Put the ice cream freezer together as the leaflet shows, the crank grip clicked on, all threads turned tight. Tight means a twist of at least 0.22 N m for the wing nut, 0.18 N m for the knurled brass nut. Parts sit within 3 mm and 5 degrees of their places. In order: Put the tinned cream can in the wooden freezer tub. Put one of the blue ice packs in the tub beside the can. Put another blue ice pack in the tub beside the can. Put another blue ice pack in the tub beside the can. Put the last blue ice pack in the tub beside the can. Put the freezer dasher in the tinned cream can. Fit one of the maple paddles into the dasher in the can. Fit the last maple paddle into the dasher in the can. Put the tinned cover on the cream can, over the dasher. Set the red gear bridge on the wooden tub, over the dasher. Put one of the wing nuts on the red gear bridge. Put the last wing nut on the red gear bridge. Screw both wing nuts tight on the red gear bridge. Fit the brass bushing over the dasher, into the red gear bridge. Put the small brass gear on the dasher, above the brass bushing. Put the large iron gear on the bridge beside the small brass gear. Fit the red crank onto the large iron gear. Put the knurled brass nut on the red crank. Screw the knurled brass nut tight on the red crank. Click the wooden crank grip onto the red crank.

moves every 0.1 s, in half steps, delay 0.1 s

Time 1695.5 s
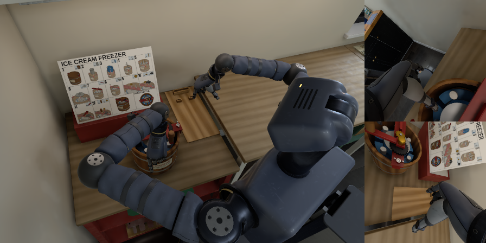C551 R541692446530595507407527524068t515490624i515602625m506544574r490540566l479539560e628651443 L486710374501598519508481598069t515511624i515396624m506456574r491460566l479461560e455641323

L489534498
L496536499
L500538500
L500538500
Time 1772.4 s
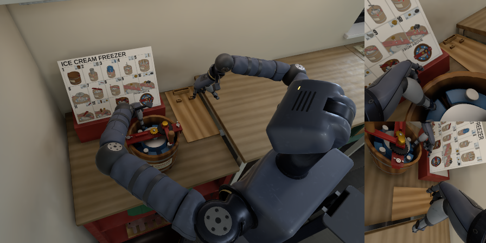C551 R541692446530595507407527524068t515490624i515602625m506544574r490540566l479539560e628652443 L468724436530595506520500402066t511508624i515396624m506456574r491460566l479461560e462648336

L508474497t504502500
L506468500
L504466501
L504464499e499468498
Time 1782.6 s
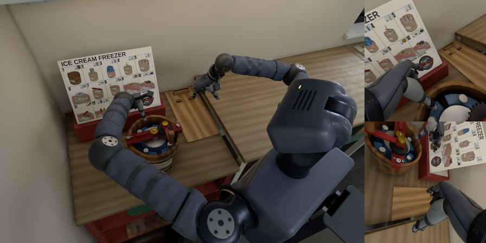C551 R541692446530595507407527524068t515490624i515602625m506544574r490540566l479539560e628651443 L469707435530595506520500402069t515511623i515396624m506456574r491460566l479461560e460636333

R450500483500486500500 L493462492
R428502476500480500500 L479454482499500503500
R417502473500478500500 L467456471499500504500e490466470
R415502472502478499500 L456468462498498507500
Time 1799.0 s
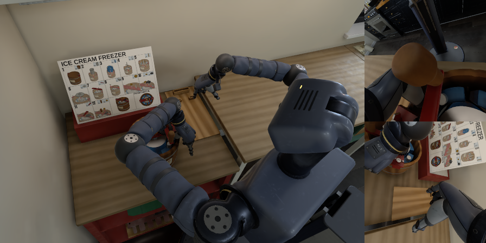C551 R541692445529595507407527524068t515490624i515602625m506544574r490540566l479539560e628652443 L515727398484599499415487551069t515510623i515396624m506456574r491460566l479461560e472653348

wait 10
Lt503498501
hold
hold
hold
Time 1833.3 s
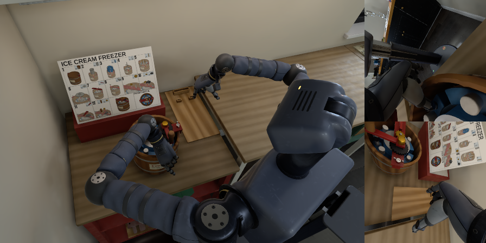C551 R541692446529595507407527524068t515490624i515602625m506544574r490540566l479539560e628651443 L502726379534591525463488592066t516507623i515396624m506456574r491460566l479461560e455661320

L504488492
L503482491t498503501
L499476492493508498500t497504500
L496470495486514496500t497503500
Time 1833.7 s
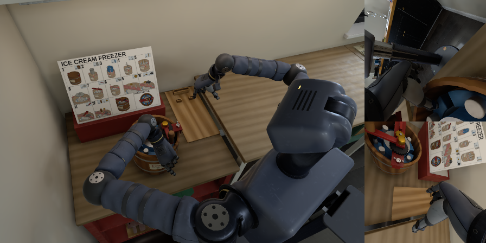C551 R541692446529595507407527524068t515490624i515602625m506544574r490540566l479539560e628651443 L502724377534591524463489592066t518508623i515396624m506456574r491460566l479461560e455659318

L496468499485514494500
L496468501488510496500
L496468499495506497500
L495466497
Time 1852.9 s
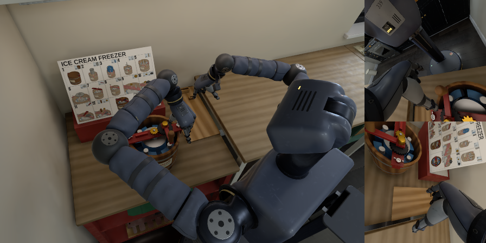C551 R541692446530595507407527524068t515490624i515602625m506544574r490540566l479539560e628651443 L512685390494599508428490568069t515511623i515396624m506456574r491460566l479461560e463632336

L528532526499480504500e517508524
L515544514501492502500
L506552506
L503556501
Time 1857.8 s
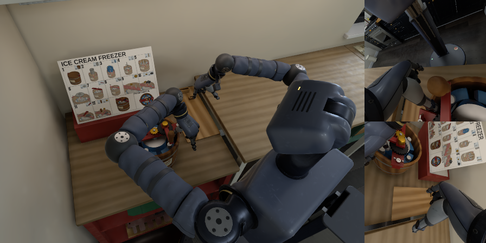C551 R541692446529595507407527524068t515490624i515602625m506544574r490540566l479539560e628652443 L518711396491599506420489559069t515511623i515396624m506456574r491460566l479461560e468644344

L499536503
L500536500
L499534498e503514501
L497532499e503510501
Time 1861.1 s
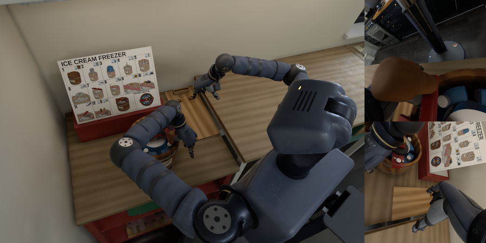C551 R541692445529595507407527524068t515490624i515602625m506544574r490540566l479539560e628651443 L517727396490599507420487559066t516508623i515396624m506456574r491460566l479461560e469653344

L499510498
L497510499
L496510501
hold
L496510501
L494510502
L492510503t499499500
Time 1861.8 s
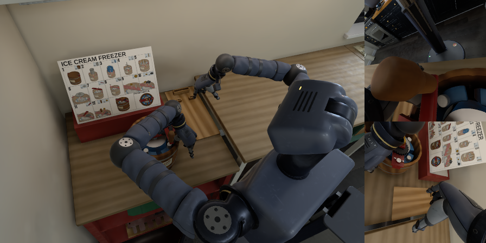C551 R541692445529595507407527524068t515490624i515602625m506544574r490540566l479539560e628651443 L517727396489599508420487559066t516507623i515396624m506456574r491460566l479461560e469653344

L492510503
L491510503t499499500
L491510503
hold
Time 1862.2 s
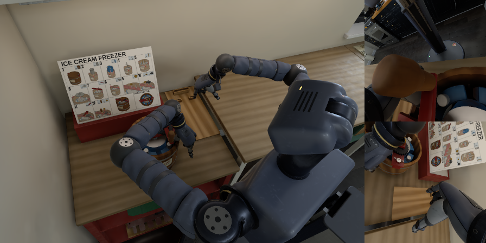C551 R541692445529595507407527524068t515490624i515602625m506544574r490540566l479539560e628651443 L516727396489599508420487559065t515507623i515396624m506456574r491460566l479461560e469653344

hold
hold
L494510502
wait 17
Lt500499500
Lt500500501
Lt501500500
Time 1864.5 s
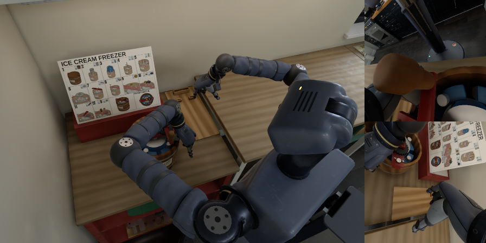C551 R541692445529595507407527524068t515490624i515602625m506544574r490540566l479539560e628651443 L516726396489599508420487559065t515506623i515396624m506456574r491460566l479461560e469653344

Lt500499500
hold
hold
L496510501
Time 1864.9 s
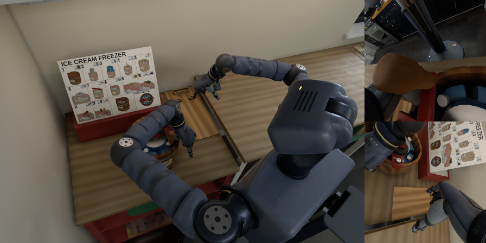C551 R541692445529595507407527524068t515490624i515602625m506544574r490540566l479539560e628651443 L516726396489599508420487559066t515507623i515396624m506456574r491460566l479461560e469653344

L498508501
L498506501
L498504501
L500500500
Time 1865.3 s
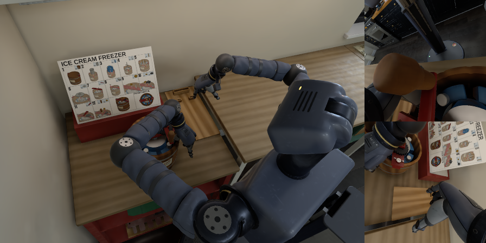C551 R541692445529595507407527524068t515490624i515602625m506544574r490540566l479539560e628651443 L516726396489599507420487559065t515506623i515396624m506456574r491460566l479461560e469653344

L501498497
L503492497
L505484496
L506474498t500502500e498482501
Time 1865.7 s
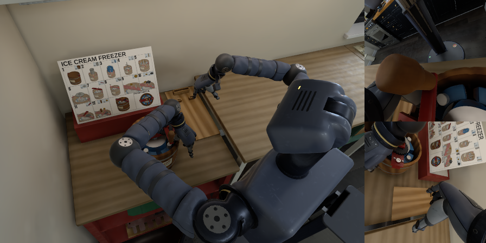C551 R541692446529595507407527524068t515490624i515602625m506544574r490540566l479539560e628651443 L516726396490599506420488559065t515506623i515396624m506456574r491460566l479461560e469653344

L508468499t500504500e498476501
L506466500
L502464499
L500464500t500501500
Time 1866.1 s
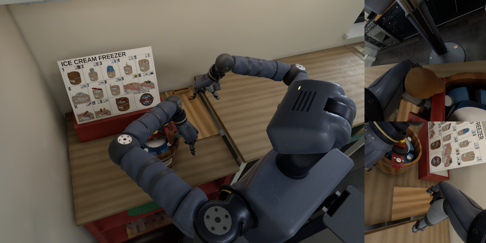C551 R541692446529595507407527524068t515490624i515602625m506544574r490540566l479539560e628651443 L518718396491599506420489559068t515510623i515396624m506456574r491460566l479461560e468648344

L500464500
L500464500
L500466500
L500480500
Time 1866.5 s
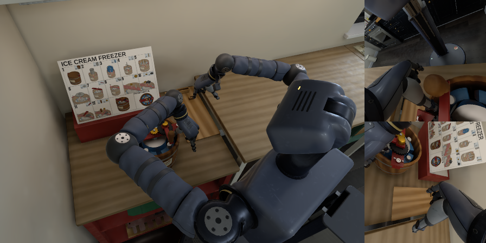C551 R541692446529595507407527524068t515490624i515602625m506544574r490540566l479539560e628651443 L518712396491599506420489559069t515511623i515396624m506456574r491460566l479461560e468645344

hold
hold
L500500500
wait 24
L500476500e499480498
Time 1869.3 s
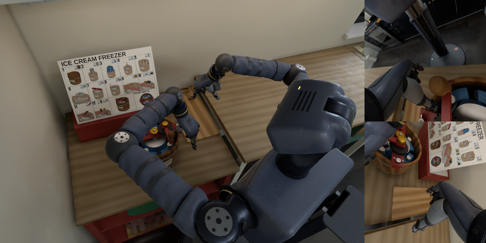C551 R541692446529595507407527524068t515490624i515602625m506544574r490540566l479539560e628652443 L518709396491599506420489559069t515511623i515396624m506456574r491460566l479461560e468644344

L500450500e499466498
L499432498e499464498
L501428497e497462492
L497426497
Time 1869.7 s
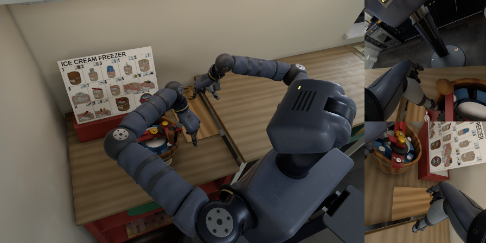C551 R541692446529595507407527524068t515490624i515602625m506544574r490540566l479539560e628651443 L518700396490599506420489559069t515510623i515396624m506456574r491460566l479461560e467639343

L491432492500502500500
L482452483503512495500
L472470474504522488500
L463486466506528485500
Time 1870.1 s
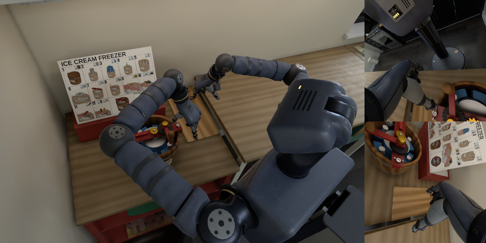C551 R541692446529595507407527524068t515490624i515602625m506544574r490540566l479539560e628651443 L516686394492599508422489562069t515511623i515396624m506456574r491460566l479461560e466632340

L455496460507532483500e471510459
L454500458507532483500e469514453
L454500458507532483500e471516453
L454502458508532485500e477512457
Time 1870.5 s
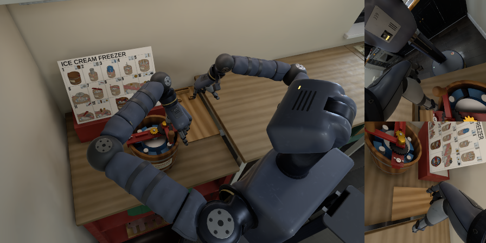C551 R541692446529595507407527524068t515490624i515602625m506544574r490540566l479539560e628651443 L507684386507599513437494577069t515511623i515396624m506456574r491460566l479461560e459635331

L454502458508532485500
L454500458507532483500
L455502460505532484500
L464514468506528487500
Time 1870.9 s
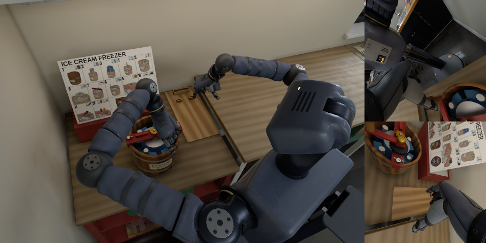C551 R541692446529595507407527524068t515490624i515602625m506544574r490540566l479539560e628652443 L497684376525596516459496591069t515511623i515396624m506456574r491460566l479461560e454640319

L475526477505522490500
L492542488503514495500e495520491
L506558498e501520502
L512564504e503524509
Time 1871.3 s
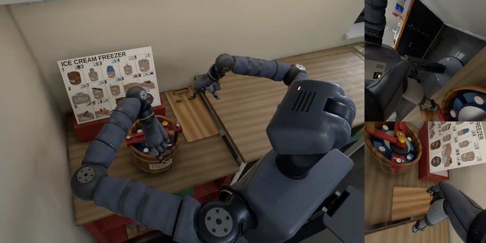C551 R541692446529595507407527524068t515490624i515602625m506544574r490540566l479539560e628651443 L493690372533593514472495596069t515511623i515396624m506456574r491460566l479461560e452643316

L515564506e505530509
Re500498500 L516554505e506528511
L519548506e506524513
L522542508e507524515
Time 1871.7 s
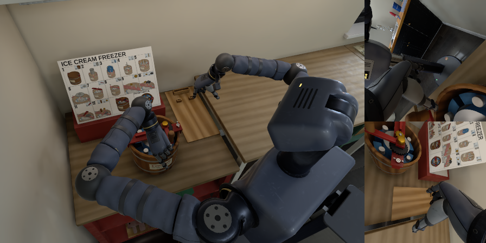C551 R541692446529595507407527524068t515490624i515602625m506544574r490540566l479539560e628651443 L496703373532594514472495596069t515511623i515396624m506456574r491460566l479461560e453648318

L520530508e507516515
L512518504e503504508
Le501500502
hold
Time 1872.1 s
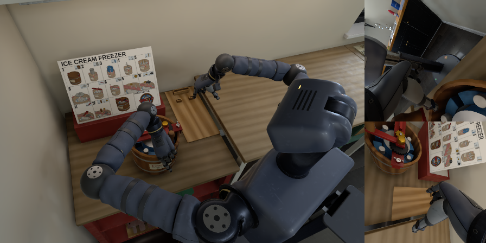C551 R541692446529595507407527524068t515490624i515602625m506544574r490540566l479539560e628652443 L500710375532594514472495596069t515511623i515396624m506456574r491460566l479461560e454652321

hold
hold
hold
hold
hold
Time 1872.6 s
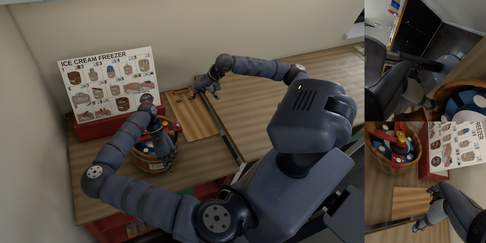C551 R541692446529595507407527524068t515490624i515602625m506544574r490540566l479539560e628651443 L500710374532594514472495596069t515511623i515396624m506456574r491460566l479461560e454652321

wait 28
L506514504499500498500
L509530508
L508538504
L503540501
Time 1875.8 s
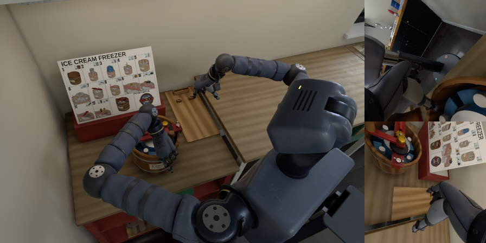C551 R541692446529595507407527524068t515490624i515602625m506544574r490540566l479539560e628651443 L501714375533593514472496596069t515511623i515396624m506456574r491460566l479461560e455654322

L500540500
L500536500
L500528500
L500520500e501502502
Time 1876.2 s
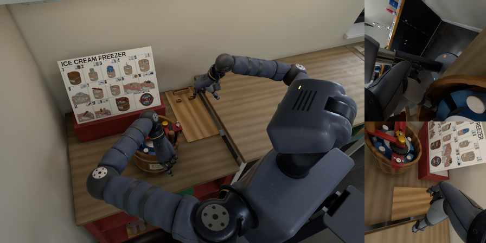C551 R541692446529595507407527524068t515490624i515602625m506544574r490540566l479539560e628651443 L501722375533593514472496596069t515511623i515396624m506456574r491460566l479461560e456659322

L500516500
L500512500
hold
L499502498
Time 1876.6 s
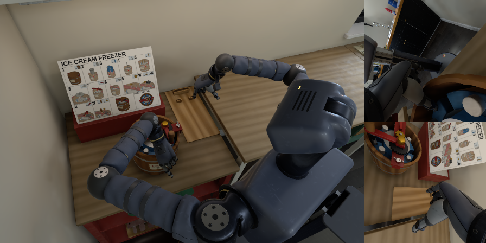C551 R541692446529595507407527524068t515490624i515602625m506544574r490540566l479539560e628652443 L501725376533593514472496596069t515511623i515396624m506456574r491460566l479461560e457660323

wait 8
Lt501499500
hold
hold
hold
Lt501499500
Lt501497500
L500504500t501496501
L500506500
L502508499
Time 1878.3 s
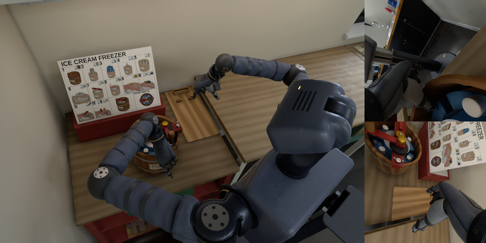C551 R541692446529595507407527524068t515490624i515602625m506544574r490540566l479539560e628652443 L501725375533593514472495596068t515509623i515396624m506456574r491460566l479461560e456660323

L502510499
hold
L501512502
hold
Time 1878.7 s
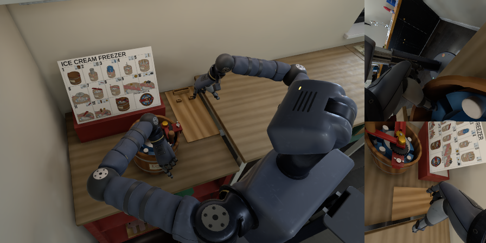C551 R541692445529595507407527524068t515490624i515602625m506544574r490540566l479539560e628652443 L501726375533593516472494596068t513510623i515396624m506456574r491460566l479461560e456660322

hold
Lt505496501
L501508502
L501508504
L499508504t506497501
L499510504
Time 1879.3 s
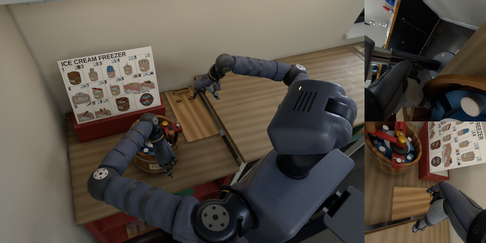C551 R541692445529595507407527524068t515490624i515602625m506544574r490540566l479539560e628652443 L501726376532593516472493596067t513508623i515396624m506456574r491460566l479461560e456660322

L499510504
L499510504t507499500
L497510505
L498510507
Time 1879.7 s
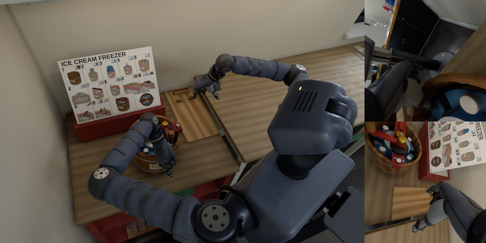C551 R541692445529595507407527524068t515490624i515602625m506544574r490540566l479539560e628652443 L500726376533593516472493596066t513507623i515396624m506456574r491460566l479461560e457660323

Lt508500500
hold
hold
Lt508499501
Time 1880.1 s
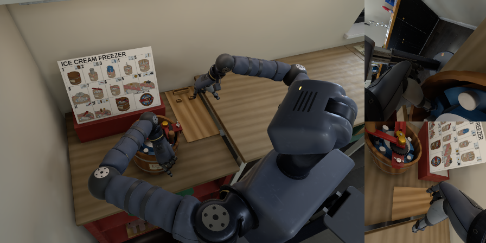C551 R541692445529595507407527524068t515490624i515602625m506544574r490540566l479539560e628652443 L500726377532593517472493596067t515508623i515396624m506456574r491460566l479461560e457660323

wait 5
Lt507498500
hold
hold
hold
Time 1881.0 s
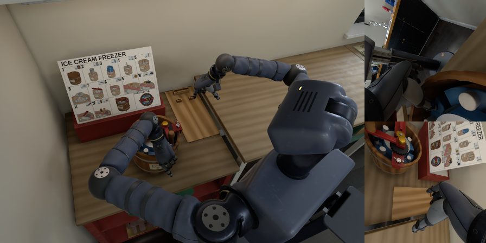C551 R541692445529595507407527524068t515490624i515602625m506544574r490540566l479539560e628652443 L500726377533593516472493596067t515509623i515396624m506456574r491460566l479461560e457660323

hold
Lt506498500
hold
Lt505498500
hold
Lt504498500
hold
hold
Lt505498501
hold
hold
L500510500t505497501
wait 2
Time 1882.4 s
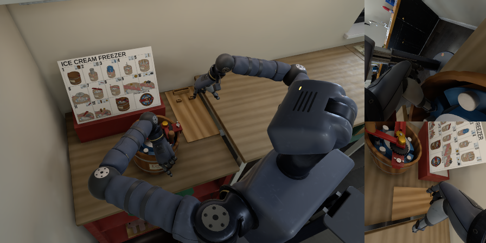C551 R541692445529595507407527524068t515490624i515602625m506544574r490540566l479539560e628652443 L500726377532593516472493596068t514509623i515396624m506456574r491460566l479461560e457660323

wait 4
L502512499496498499500
L502512499497498499500
L502512499499498498500
L501512502499498498500
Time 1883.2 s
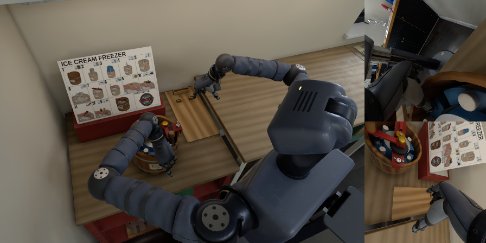C551 R541692445529595507407527524068t515490624i515602625m506544574r490540566l479539560e628652443 L500726377532593518471491595068t514509623i515396624m506456574r491460566l479461560e457660323

L501512502499498498500
L503514501499498498500
L503514501500498500500
L503514501500498500500
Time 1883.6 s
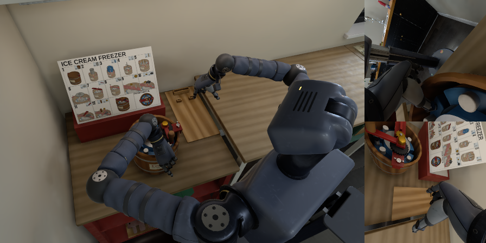C551 R541692445529595507407527524068t515490624i515602625m506544574r490540566l479539560e628652443 L500727378532592522469488594067t514508623i515396624m506456574r491460566l479461560e456660321

L501514502499498498500
L503514503499498498500
L503512503499498498500
L503512501499500498500
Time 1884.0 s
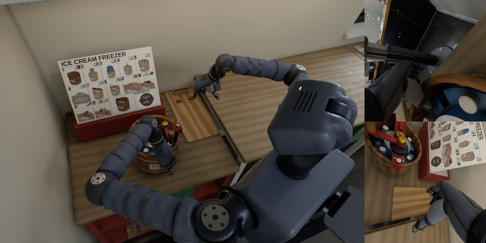C551 R541692445529595507407527524068t515490624i515602625m506544574r490540566l479539560e628652443 L501727378531591526467484593067t514508623i515396624m506456574r491460566l479461560e455661319

L501512502
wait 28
L501510502
L501508502
L501506502
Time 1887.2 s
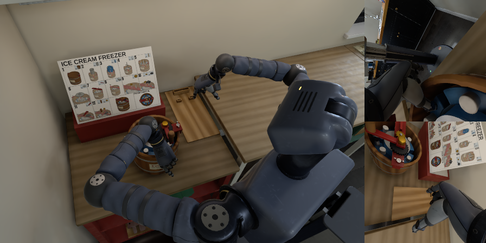C551 R541692445529595507407527524068t515490624i515602625m506544574r490540566l479539560e628652443 L501727378531591528467483593067t514508623i515396624m506456574r491460566l479461560e455661318

L501504502
hold
L500504500
L500502500
L500500500
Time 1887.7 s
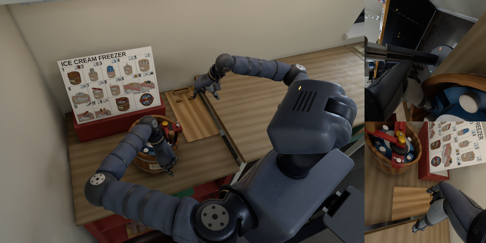C551 R541692446529595507407527524068t515490624i515602625m506544574r490540566l479539560e628652443 L501727378532591527467484593066t515508623i515396624m506456574r491460566l479461560e455661319

L501498497
L501494496
L502490493
L501484491t500501500
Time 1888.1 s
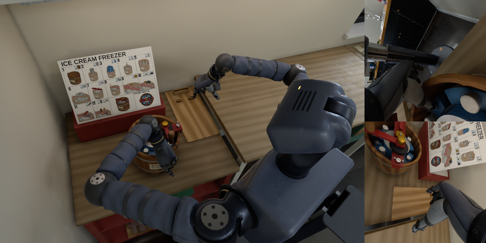C551 R541692446529595507407527524068t515490624i515602625m506544574r490540566l479539560e628652443 L501726378532591526468485593066t518507623i515396624m506456574r491460566l479461560e455661319

L499478492494502500500t497503501
L497472492487504500500t497503500
L499468496485506499500t497502500e505480521
L500466500487506500500e506480523
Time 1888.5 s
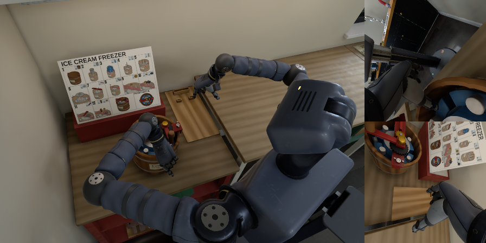C551 R541692446529595507407527524068t515490624i515602625m506544574r490540566l479539560e628652443 L501722376532592521469489594068t516510624i515396624m506456574r491460566l479461560e455659319

L498464501492504501500e503482514
L495466497e499484503
L492466496e496484495
L494470496e496486495
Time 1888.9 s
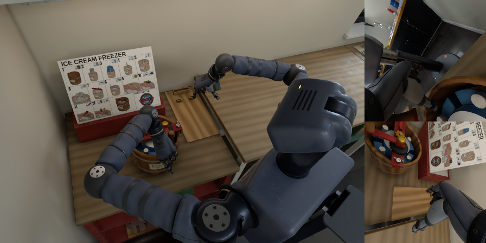C551 R541692446529595507407527524068t515490624i515602625m506544574r490540566l479539560e628651443 L500714376533593514472495596069t515510623i515396624m506456574r491460566l479461560e455655322

L497482497e497490497
hold
hold
L500500500
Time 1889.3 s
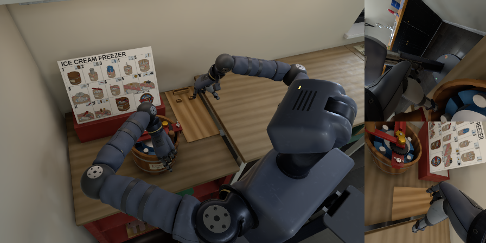C551 R541692446529595507407527524068t515490624i515602625m506544574r490540566l479539560e628651443 L500710375533593514472495596069t515510623i515396624m506456574r491460566l479461560e455652321

hold
hold
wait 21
R476500491500494500500 L488484496
R448502484500486500500 L473466490
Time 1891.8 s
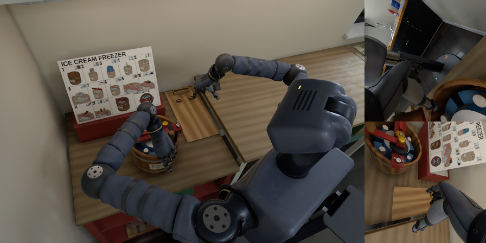C551 R541692446529595507407527524068t515490624i515602625m506544574r490540566l479539560e628651443 L500710375533593514472495596069t515510623i515396624m506456574r491460566l479461560e455652321

R427502476500480500500 L459456486
R417502473500478500500 L451452485
R414502470500478500500 L444448485
R416504471500478500500 L438448485e490470472
